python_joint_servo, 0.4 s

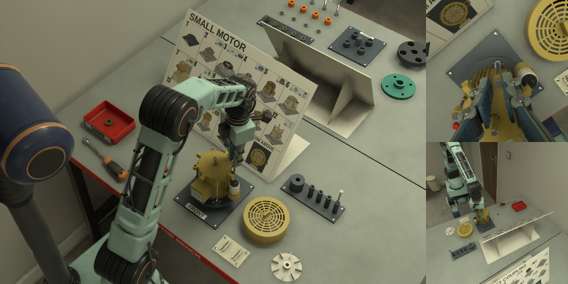R joints -13 27 -1 102 1 50 32, 508 102 180, 1 0 -100, -35 -94 0, 16. Torso joints 429. Base. Camera -235 -498 1458, 45 42 -78, 69 -72 1
arm.servo_j([-0.228, 0.479, -0.022, 1.785, 0.010, 0.873, 0.563])
arm.gripper.move(0.016)
torso.move(0.429)
base.move(0.000, 0.000, 0.000)

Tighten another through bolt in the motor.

arm.servo_j([-0.058, 0.489, 0.191, 1.781, -0.111, 0.883, -0.290])
